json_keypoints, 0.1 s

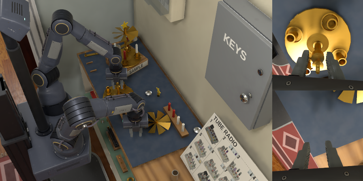R 362 -261 135, 0 1 -100, 94 -34 0, 29. L 407 98 95, 0 0 -100, 92 -40 0, 33. Base. Camera 34 -1103 1386, 26 64 -73, 92 -40 -3
{"right": {"points": [361.4, -262.0, 254.6, 338.4, -252.9, 134.6, 384.8, -269.8, 134.6]}, "left": {"points": [407.3, 97.3, 215.3, 431.6, 87.1, 95.2, 382.9, 108.4, 95.3]}, "base": [0.0, 0.0, 0.000]}

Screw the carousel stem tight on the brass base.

{"right": {"points": [361.4, -261.8, 254.7, 338.3, -252.8, 134.7, 384.8, -269.6, 134.7]}, "left": {"points": [407.7, 97.4, 215.3, 433.9, 97.7, 95.3, 380.8, 97.7, 95.4]}}
